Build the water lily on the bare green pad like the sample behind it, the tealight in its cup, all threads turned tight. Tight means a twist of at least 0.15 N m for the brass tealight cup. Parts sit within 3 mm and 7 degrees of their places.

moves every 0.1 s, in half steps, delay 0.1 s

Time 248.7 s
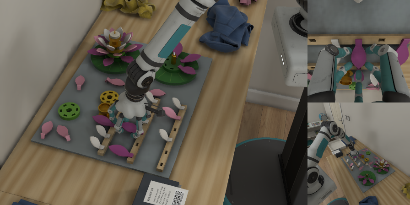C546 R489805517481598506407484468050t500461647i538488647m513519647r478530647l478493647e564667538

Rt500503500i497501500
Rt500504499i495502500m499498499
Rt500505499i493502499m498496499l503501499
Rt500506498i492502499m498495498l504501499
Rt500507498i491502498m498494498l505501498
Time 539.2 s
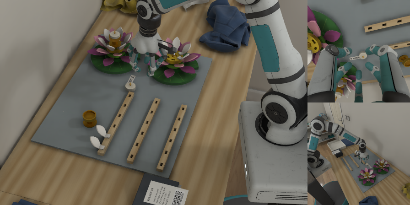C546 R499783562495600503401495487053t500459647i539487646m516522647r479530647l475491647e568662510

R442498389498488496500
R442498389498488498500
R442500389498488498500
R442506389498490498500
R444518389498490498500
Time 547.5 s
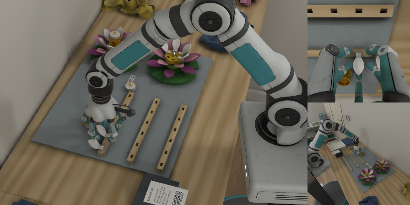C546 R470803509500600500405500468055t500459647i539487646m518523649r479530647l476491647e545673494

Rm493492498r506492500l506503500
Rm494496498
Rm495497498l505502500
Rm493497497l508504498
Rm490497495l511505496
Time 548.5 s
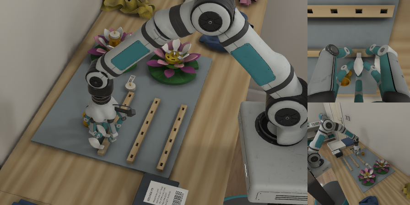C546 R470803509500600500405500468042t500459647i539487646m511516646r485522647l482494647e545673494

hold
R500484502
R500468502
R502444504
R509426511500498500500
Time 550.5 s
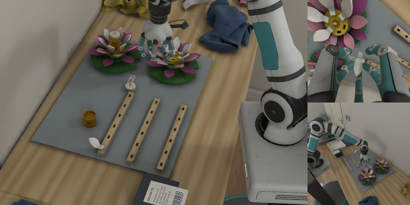C546 R515779585495600497438495421042t500459647i539487646m508517646r485522647l483493647e573664521

R540522565502486502500
R523524534502492500500
R509522511
R502512502
R502502500502500500500
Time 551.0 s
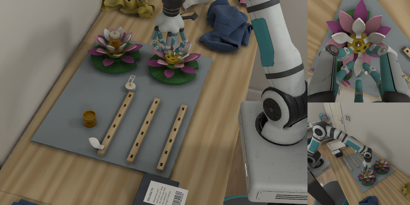C546 R522785597495600497446494416042t500459647i539487646m508517646r485522647l483493647e573668528

hold
hold
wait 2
R502498496
R501498494
hold
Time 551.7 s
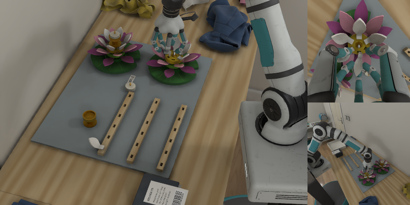C546 R522785597495600497446495416042t500459647i539487646m508517646r485522647l483493647e573668527

hold
hold
Rm505507499l493498500
Rl492497499
hold
Rm504505501l495498500
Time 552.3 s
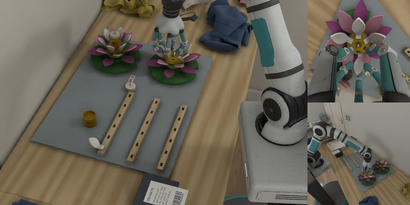C546 R522785597495600497446495416046t500459647i539487646m512523645r485522647l477491646e573668527

Rm502499501l499501501
Rm502497501l501502501
Rm501496501
hold
Rm500498500
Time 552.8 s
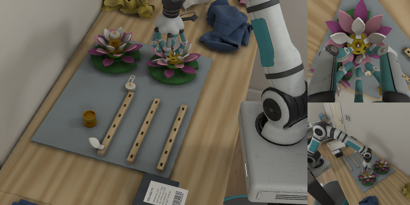C546 R522785597495600497446495416046t500459647i539487646m514521647r485522647l476492647e573668527

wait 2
R502486500
R502472500
R502460498502500498500
R502454498503500494500
R500466498503500494500
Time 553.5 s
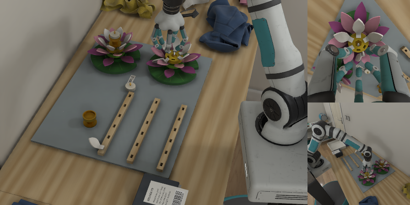C546 R522780597495600498446496416045t500459647i539487646m515520647r485522647l477492647e574666525

R500484498503500494500
R500494498
hold
hold
hold
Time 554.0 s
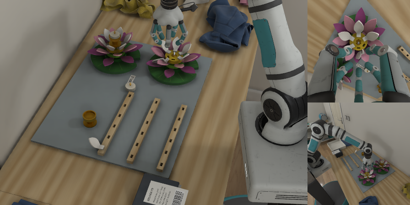C546 R522776597500600500446500416045t500459647i539487646m515520647r485522647l477492647e574665523

R499498490500486500500
R494500482500466500500
R487502469500440500500
R482506457500418500500
R477522450500406500500
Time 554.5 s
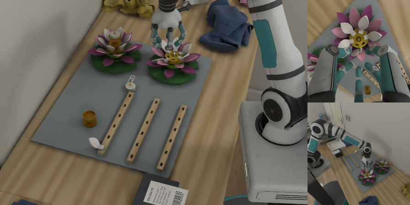C546 R519777591500600500486500401045t500459647i539487646m515520647r485522647l477492647e574664521

R480538452500406500500
R485538463500428500500
R492528477500454500500
R497514488500476500500
hold
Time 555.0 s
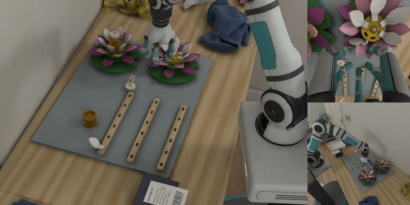C546 R515785583501600500541500409045t500459647i539487646m515520647r485522647l477492647e571665520

hold
hold
R504492504506512495500
R509486507513526491500
R511484511523542484500
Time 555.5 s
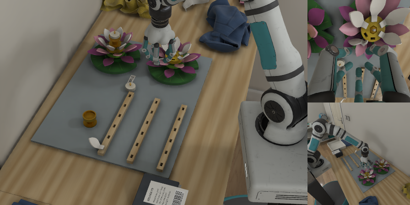C546 R516784584504600504534503406045t500459647i539487646m515520647r485522647l477492647e570664518

R513488515530552481500
R512494519536556481500
R514504519539558482500
R514512519541556486500
R511516513535544489500
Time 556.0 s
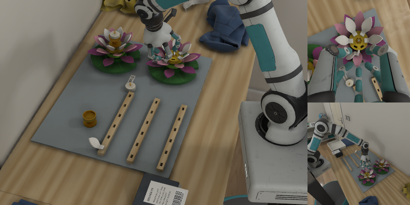C546 R519783589527593526491529405045t500459647i539487646m515520647r485522647l477492647e566666517

R509518507526528494500
R504512504514514497500
hold
R502498500
hold
hold
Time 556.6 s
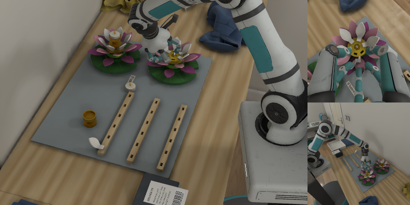C546 R521786591536587534476544414045t500459647i539487646m515520647r485522647l477492647e560670518

R502494496502502504500
R501490492505502506500
R499490490505502506500
R499492490503502506500
R499494494502500504500
hold
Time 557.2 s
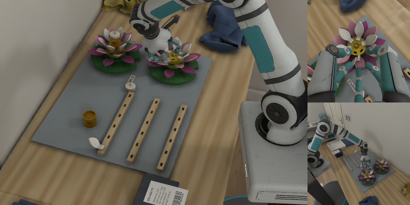C546 R520785589533587536472546416045t500459647i539487646m515520647r485522647l477492647e562667516

hold
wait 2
R504500500
R504500502
hold
hold
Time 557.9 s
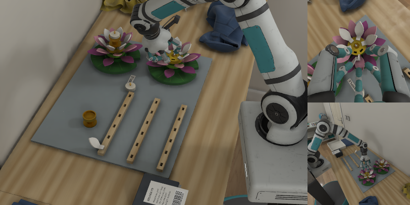C546 R520785589533587537473546416045t500459647i539487646m515520647r485522647l477492647e562667516

hold
Rt500514500i491503501m495493500r494507499l508503500
Rr493509501
Ri491503501r493510501
Ri491503500r492512502
Ri494502499r492511501
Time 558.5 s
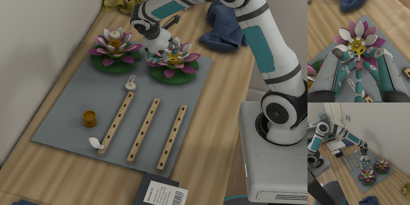C546 R520785589533587537473546416039t500473647i529491648m510514647r477532648l484495647e562667516

Rr492511500
Rr492511499
Rr492511499
Rr492511498
Rr495507499
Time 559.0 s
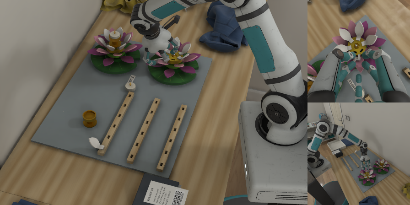C546 R520785589533587537473546416052t500473647i526492647m510513647r466547647l484495647e562667516

Rr498503500
hold
R504500500
R509516505
R515530511500502502500
R515532513
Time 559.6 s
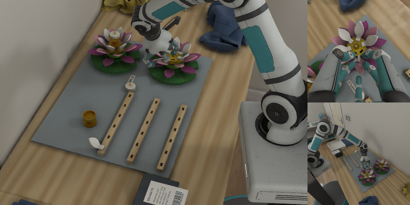C546 R521787590533587537472546416054t500473647i526492647m510513647r464550647l484495647e562668516

R511524511
R509514507
R506510503
R504506502
hold
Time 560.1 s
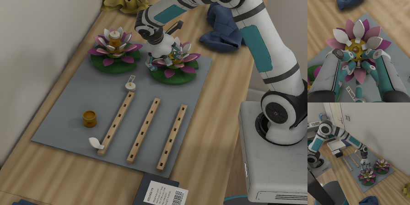C546 R523793593532587537472546416054t500473647i526492647m510513647r464550647l484495647e561670520

R502500500
hold
hold
hold
Rm495493499l506502500
hold
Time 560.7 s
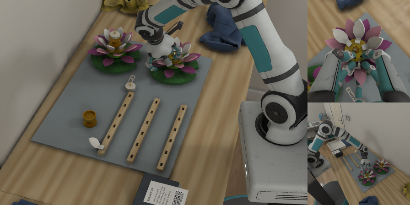C546 R523793593532587537472546416053t500473647i526492647m509512647r464550647l485495647e560670520

Rm495493499
Rm498497500
Rm498498500l503501499
Rm498497500l504501498
Rm497496499l505501497
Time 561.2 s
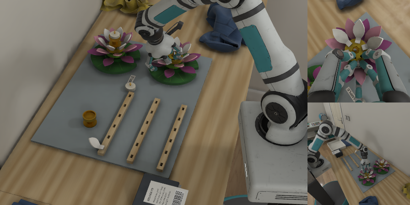C546 R523793593532587537472546416049t500473647i526492647m505507647r464550647l489496647e560670520

Rm496496498l506502496
Rl506503496
Rm495497496l507504496
hold
hold
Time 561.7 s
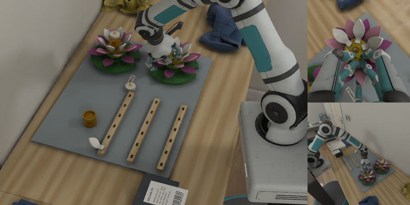C546 R523793593532587537472546416048t500473647i526492647m505506647r464550647l490496647e560670520

R500492500
R496486502
R494482505
R492480505
R490476505
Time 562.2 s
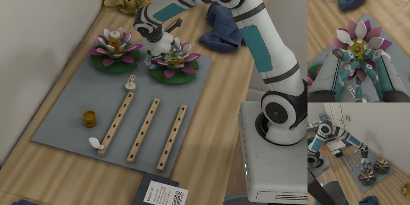C546 R522790594532587537472546416049t500473647i526492647m505506647r464550647l491496647e561670519

R489472507
R489470507
R489470507
R494480505
hold
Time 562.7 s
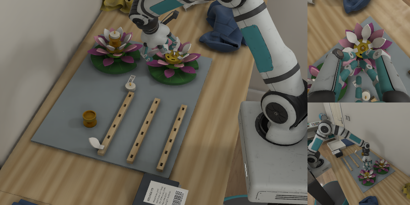C546 R519784596532587537471546416049t500473647i526492647m505506647r464550647l491496646e561669519

hold
R487498491497506510500
R470496479492514523500
R444496463484528540500
R423498449475542553500
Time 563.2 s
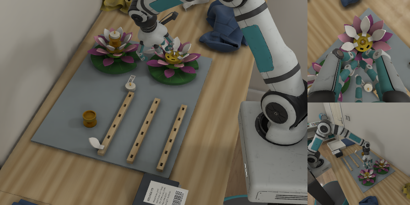C546 R511783591521594528455534418049t500473647i526492647m505506647r464550647l491497646e563668518

R406498440465552557500
R400498437459556558500
R402498437453556555500
R404498438446554551500
R404500438442552545500
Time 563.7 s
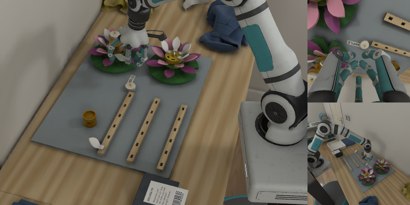C546 R483784573476596490417474451049t500473647i526492647m505506647r464550647l491497646e562670520

R402502439437550540500
R402518437431546534500
R402536439427542531500
R419558447436534526500
R440572461449524519500
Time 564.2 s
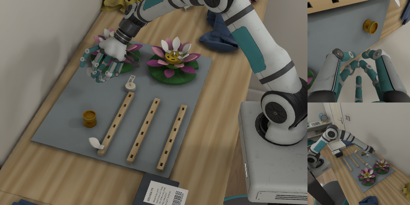C546 R456790556440567457422439514048t500473647i526492647m505506647r464550647l491497646e552684530

R468562477469512511500
R489542489486504505500
R499520494
hold
hold
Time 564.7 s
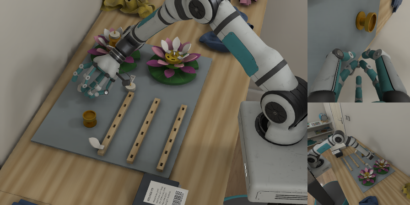C546 R451800553434557451426438528048t500473647i526492647m505506647r464550647l491496646e547694534

hold
R504514498
R504526498
R502524498
R500514498
R502508498
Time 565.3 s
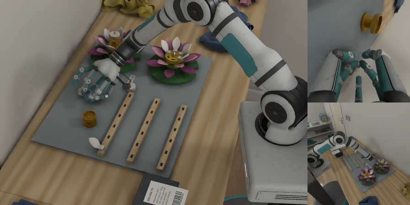C546 R451805553434557451426438528048t500473647i526492647m505506647r464550647l491496646e546697535

R502504500
hold
hold
hold
Rm505507501l492497501
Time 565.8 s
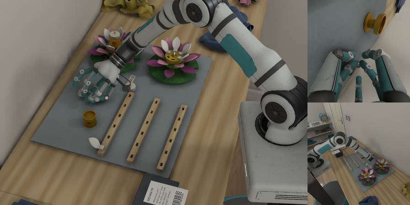C546 R451806553434557451426438528048t500473647i526492647m505506647r464550647l491497646e545697535

hold
hold
Rm503504500l495499500
Rm501501500l499500500
Rl501501500
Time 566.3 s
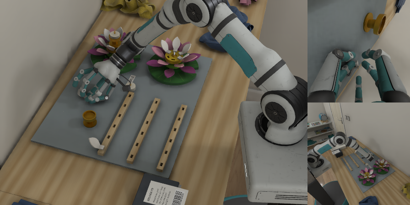C546 R451806553434557451426438528054t500473647i526492647m510513647r464550647l483494647e545697535

Rm499500500
hold
hold
hold
R506498501
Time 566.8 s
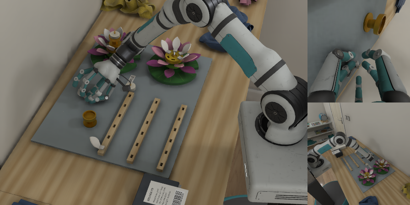C546 R451806553434557451426438528054t500473647i526492647m509513647r464550647l484495647e545697535

R513498507
R517496510
R517496510
R517494510
R517488510
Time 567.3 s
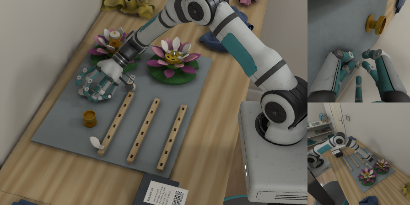C546 R455806555434557451426438528054t500473647i526492647m509513647r464550647l484495647e547697537

R515468509
R513452507
R508464503
R504486500
hold
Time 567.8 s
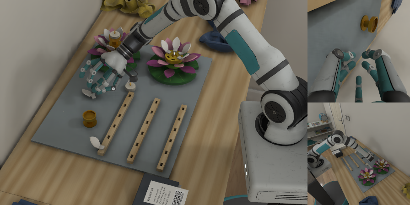C546 R457799557434557451426438528054t500473647i526492647m509513647r464550647l484495647e550692536

hold
hold
R504486482508498495500
R506476459515496491500
R509468425526492482500
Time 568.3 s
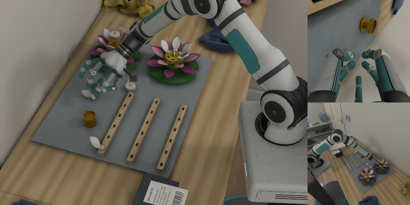C546 R458797555436561453424439525054t500473647i526492647m509513647r464550647l484495647e551690535

R513468396538486472500
R515476378545482466500
R516488372545480462500
R515494378541480462500
R514496386537478462500
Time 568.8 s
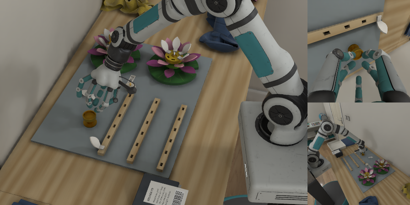C546 R462793522467591476407464490054t500473647i526492647m509513647r464550647l484495647e553669506

R514500388535478463500
R514506388535478463500
R512510411527484469500
R509514443518490478500
R508508475509494487500
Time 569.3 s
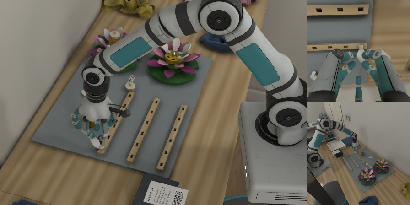C546 R466795498496600498405496469054t500473647i526492647m509513647r464550647l484495647e549669491

R505502493
hold
hold
hold
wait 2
R500498502
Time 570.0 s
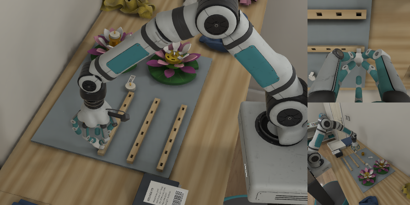C546 R466796496500600500405500467054t500473647i526492647m509513647r464550647l484495647e547670488

hold
hold
Rt500495500i505498500m503504500r503496500l495499500
Rt500486500i510497500m505507500r509487500l492498500
Ri510497500
Ri510497500m504505500r508488500l494498500
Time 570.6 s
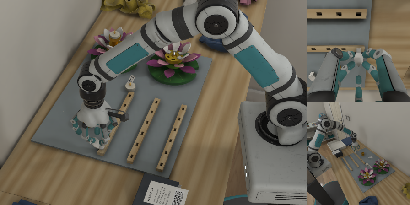C546 R466796496500600500405500468057t500465647i531490647m512517647r469543647l480494647e547671488

Ri506498500r508489500
hold
Rm501501500
hold
hold
